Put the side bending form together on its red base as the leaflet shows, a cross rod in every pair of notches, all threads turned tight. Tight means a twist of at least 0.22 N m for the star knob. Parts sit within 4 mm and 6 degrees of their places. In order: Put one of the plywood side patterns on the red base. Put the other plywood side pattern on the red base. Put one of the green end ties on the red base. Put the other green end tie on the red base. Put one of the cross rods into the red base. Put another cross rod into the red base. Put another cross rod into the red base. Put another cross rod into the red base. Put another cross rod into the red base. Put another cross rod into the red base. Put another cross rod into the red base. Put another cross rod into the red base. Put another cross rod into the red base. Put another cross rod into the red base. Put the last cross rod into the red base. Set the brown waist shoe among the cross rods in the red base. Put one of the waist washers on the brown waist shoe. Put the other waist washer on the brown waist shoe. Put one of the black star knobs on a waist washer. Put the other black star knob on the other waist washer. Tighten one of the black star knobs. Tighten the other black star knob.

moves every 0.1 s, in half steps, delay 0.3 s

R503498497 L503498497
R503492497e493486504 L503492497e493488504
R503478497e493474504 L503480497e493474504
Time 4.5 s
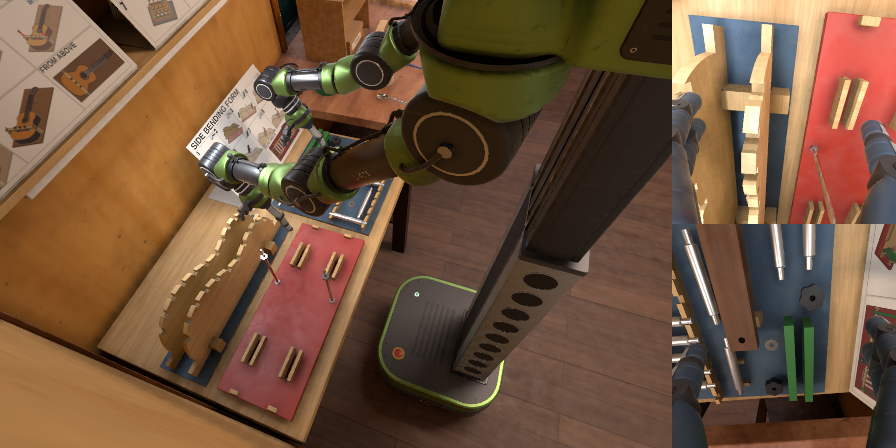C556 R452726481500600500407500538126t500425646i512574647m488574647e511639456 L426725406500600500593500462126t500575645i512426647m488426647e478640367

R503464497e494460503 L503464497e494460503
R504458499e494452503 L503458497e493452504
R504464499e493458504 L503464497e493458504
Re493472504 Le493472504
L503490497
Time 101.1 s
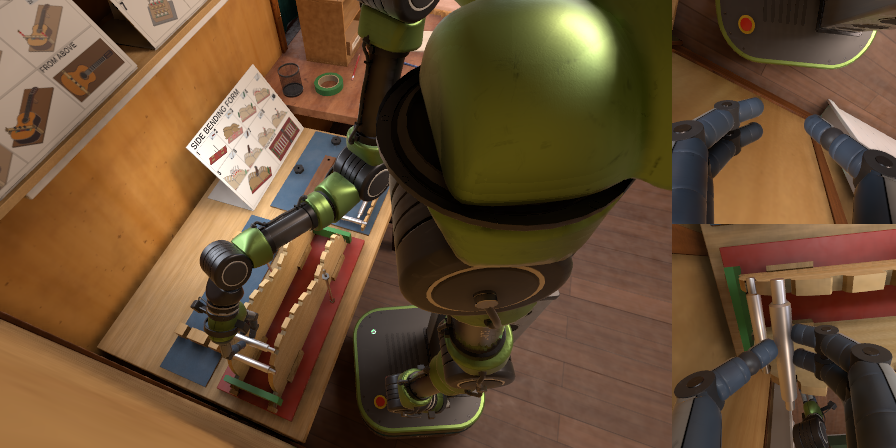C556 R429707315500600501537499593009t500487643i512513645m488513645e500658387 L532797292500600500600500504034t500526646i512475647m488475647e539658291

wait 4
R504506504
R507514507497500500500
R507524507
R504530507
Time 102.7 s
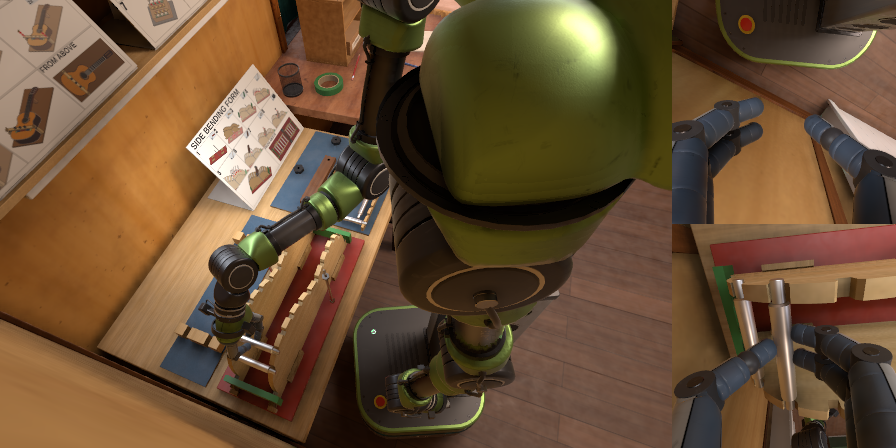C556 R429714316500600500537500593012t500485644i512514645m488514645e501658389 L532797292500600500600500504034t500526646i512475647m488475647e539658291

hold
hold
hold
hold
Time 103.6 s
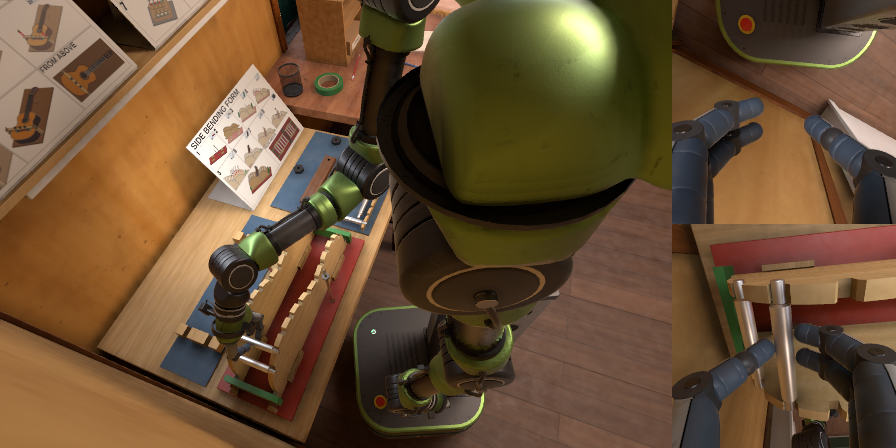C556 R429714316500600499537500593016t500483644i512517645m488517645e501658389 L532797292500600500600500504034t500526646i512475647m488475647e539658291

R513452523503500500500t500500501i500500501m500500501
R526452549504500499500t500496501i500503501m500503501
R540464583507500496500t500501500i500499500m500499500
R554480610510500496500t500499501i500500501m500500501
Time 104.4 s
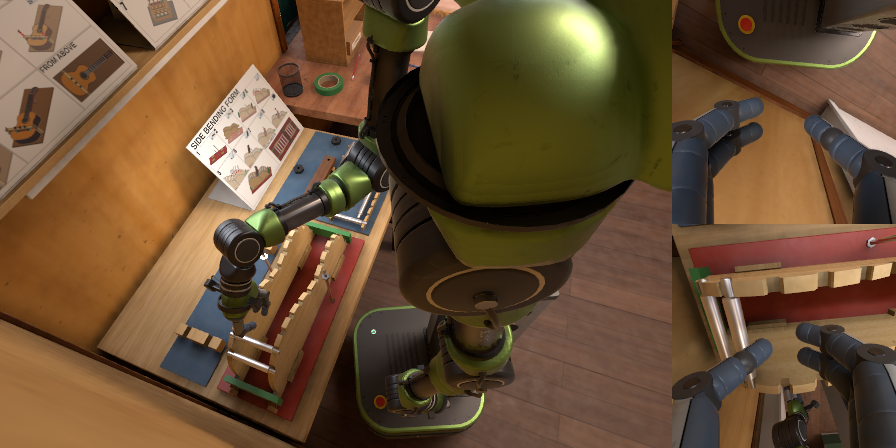C556 R436706332502600504537496593020t500481645i512518647m488518647e511660397 L532797292500600500600500504034t500526646i512475647m488475647e539658291

R566500635514500495500
R566500635514500495500
R566500635514500495500
R566500635514500495500
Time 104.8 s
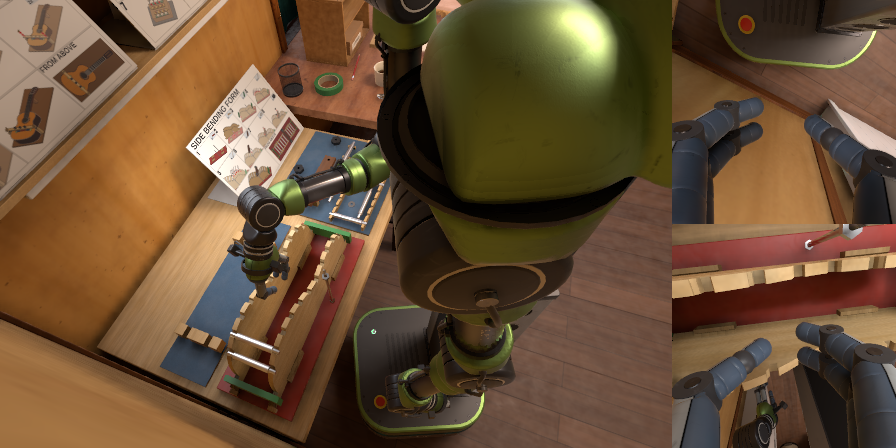C556 R447705353504599510537489592020t500481646i512518647m488518647e525660406 L532797292500600500600500504034t500526646i512475647m488475647e539658291

R561500636514502495500
R553500639513502494500
R524500640513500494500
R494500640513500494500
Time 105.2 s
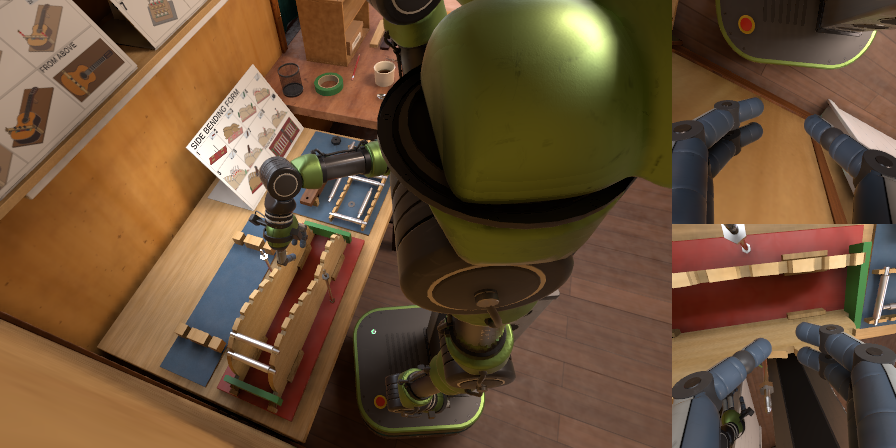C556 R457705375507598517537482591020t500481646i512518647m488518647e540657410 L532797292500600500600500504034t500526646i512475647m488475647e539658291

R472500642513500496500
R463500644513500496500
R476500646513500496500
R497500649512500495500
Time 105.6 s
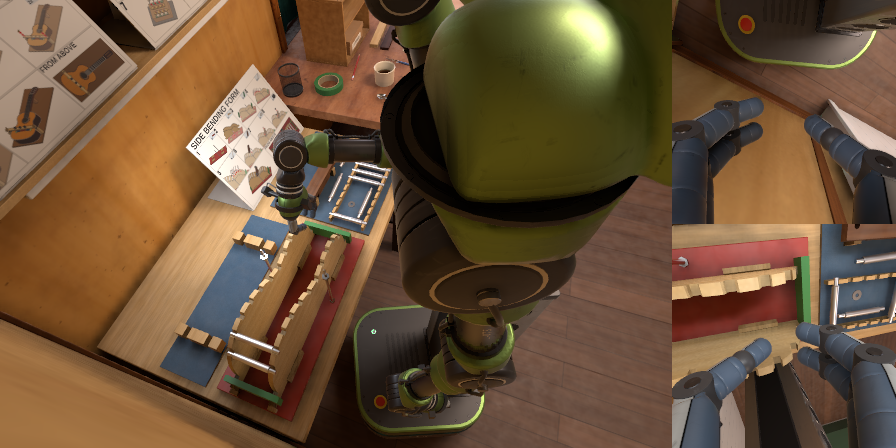C556 R459705394509597522537476590020t500481646i512518647m488518647e546655405 L532797292500600500600500504034t500526646i512475647m488475647e539658291

R522500647510500496500
R541498644510500496500
R558500639510500496500
R568500635513500496500
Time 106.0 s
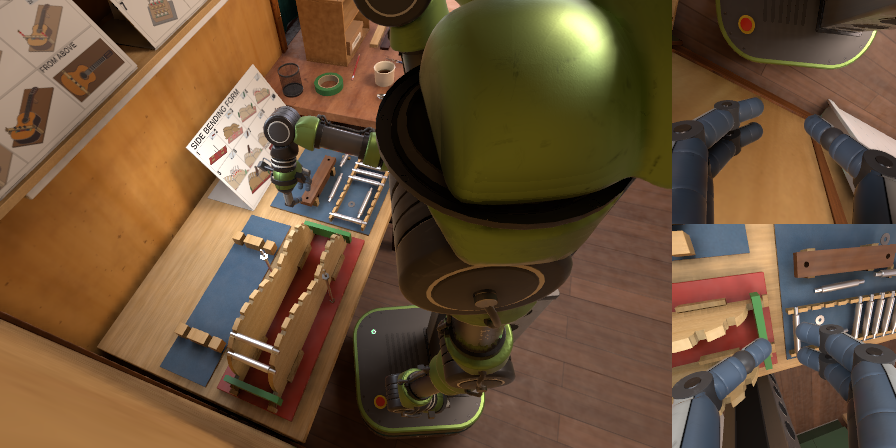C556 R456705420512595527537470588020t500481646i512518647m488518647e538657394 L532797292500600500600500504034t500526646i512475647m488475647e539658291

R576500631514502498500
R582500626516502499500
R590500621518502500500
R599502613517500498500
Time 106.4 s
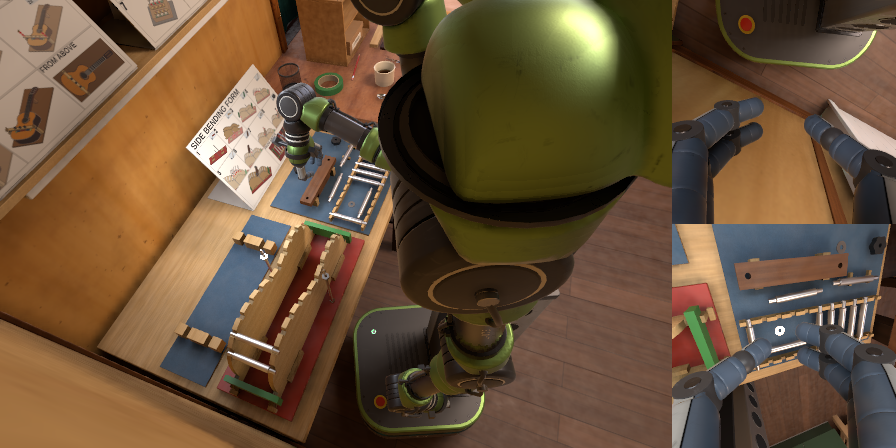C556 R466705441513594532537465586020t500481646i512518647m488518647e534657388 L532797292500600500600500504034t500526646i512475647m488475647e539658291

R608512599517500495500
R611526578513500494500
R599558535506500492500
R577590495500500492500
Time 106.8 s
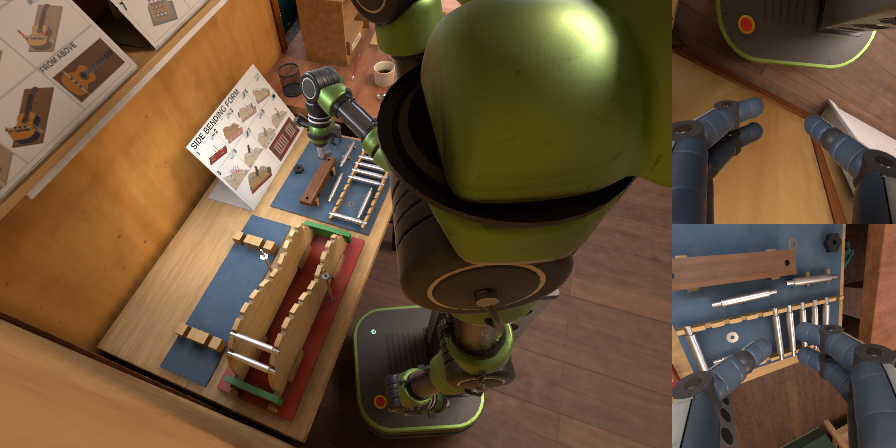C556 R481705459513591540537459583020t500481646i512518647m488518647e530657382 L532797292500600500600500504034t500526646i512475647m488475647e539658291

R552618471498500491500
R534634466
R518638475
R509634486
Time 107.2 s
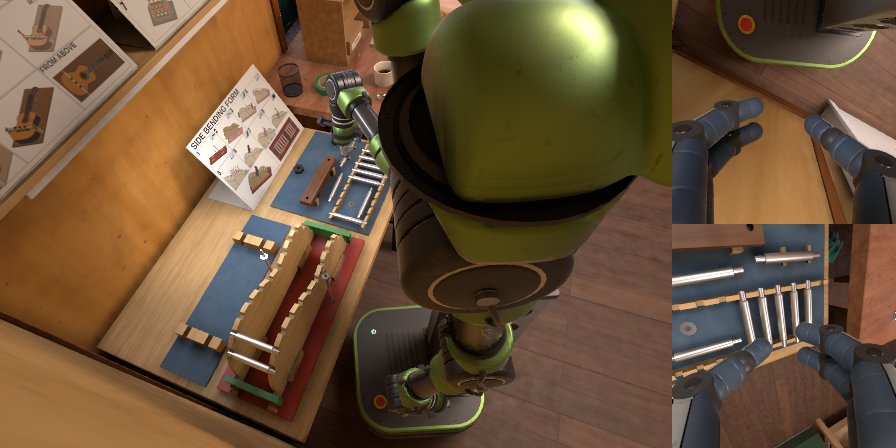C556 R494717462516590541535456582020t500481646i512518647m488518647e528656376 L532797292500600500600500504034t500526646i512475647m488475647e539658291

R503610494
R501580499
R501546499
R501522499
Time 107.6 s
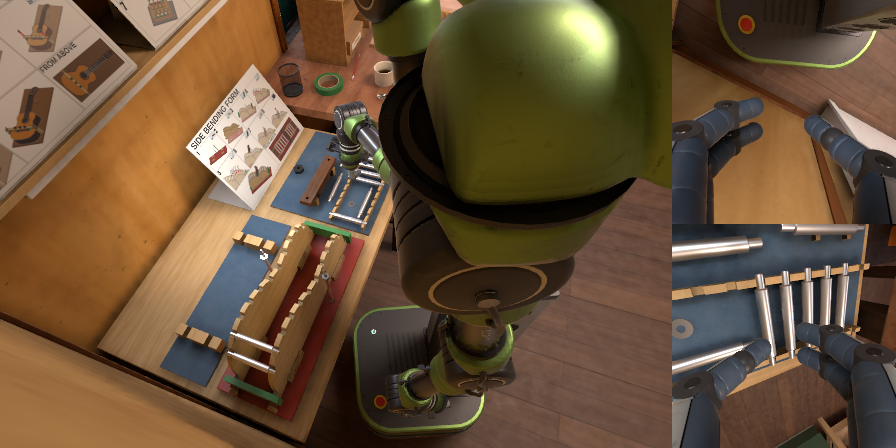C556 R496738459518590541535456583020t500481646i512518647m488518647e528656376 L532797292500600500600500504034t500526646i512475647m488475647e539658291

hold
hold
hold
R500500500
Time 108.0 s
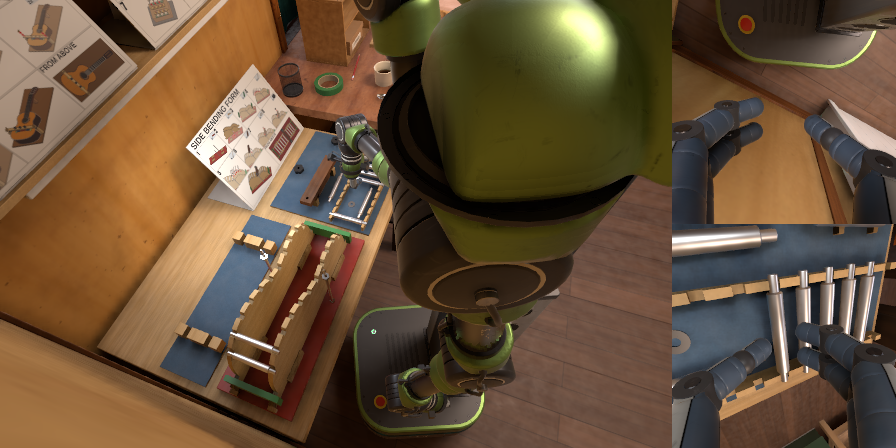C556 R497744459518590541535455582020t500481646i512518647m488518647e527656378 L532797292500600500600500504034t500526646i512475647m488475647e539658291

hold
hold
R499500499
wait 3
R500500500
hold
hold
R500510503499500501500
R500522506
R502538511499502501500
R506546516
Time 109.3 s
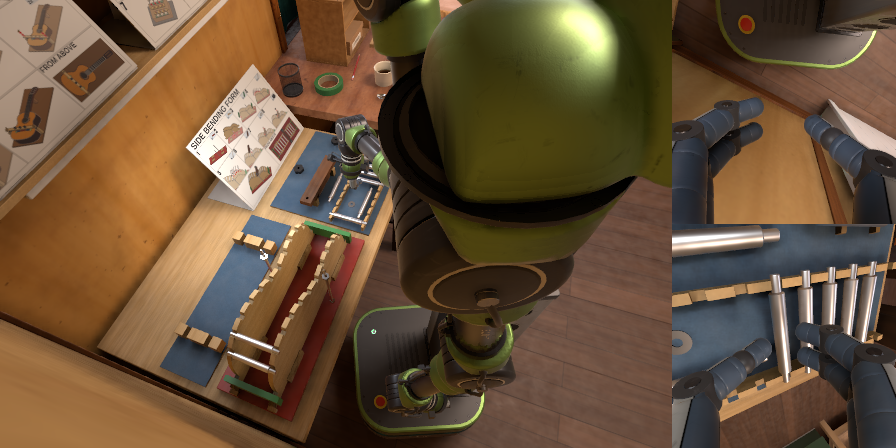C556 R496744459517590541535456583020t500481646i512518647m488518647e527657378 L532797292500600500600500504034t500526646i512475647m488475647e539658291

R508542517
R505534514
R504520510
R501510504
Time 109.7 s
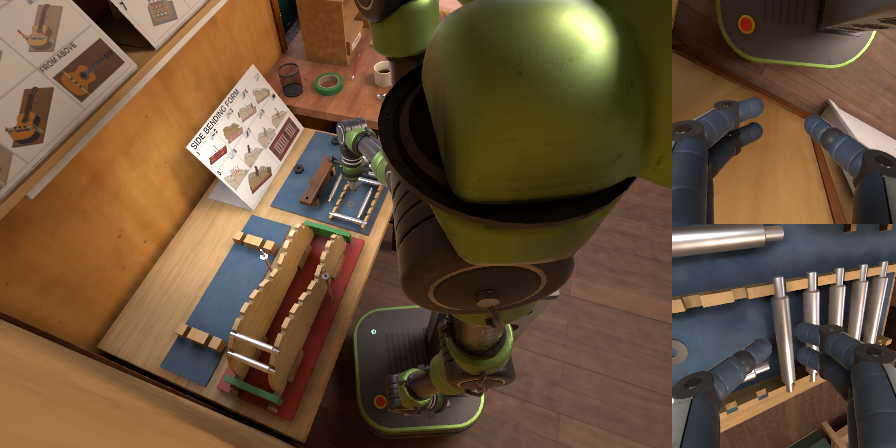C556 R497750461517590540536456583020t500481646i512518647m488518647e525658381 L532797292500600500600500504034t500526646i512475647m488475647e539658291

hold
hold
hold
Rt500505500i500494500m500494500
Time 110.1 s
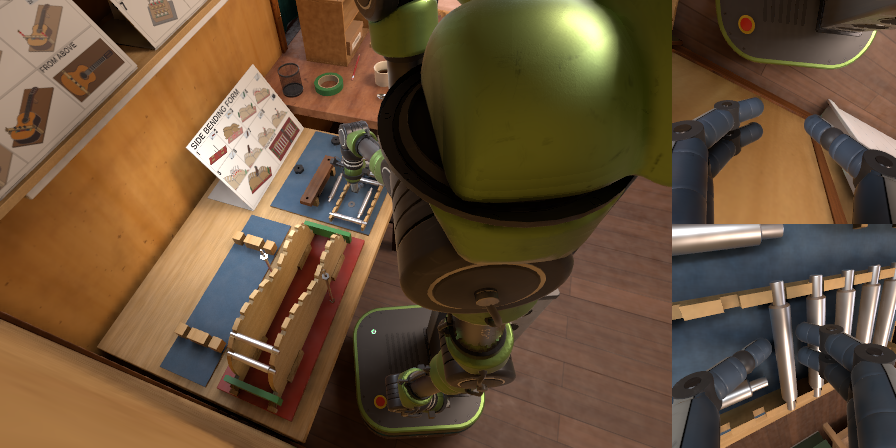C556 R497753462517590540536456583020t500481646i512518647m488518647e524658383 L532797292500600500600500504034t500526646i512475647m488475647e539658291

hold
Rt500506500i500494500m500494500
Rt500502499i500498499m500497499
Rt500508496i500494497m500494497
Rt500513494i500490495m500490495
